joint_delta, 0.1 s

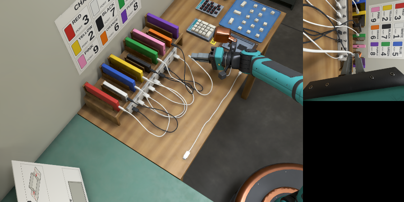R joints 37 1 123 104 52 -44, 702 -277 113, 95 23 -20, 15 20 97, 11. Camera 380 472 1199, 30 -39 -87, -86 -51 -6

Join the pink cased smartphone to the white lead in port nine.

R502539475502603524489
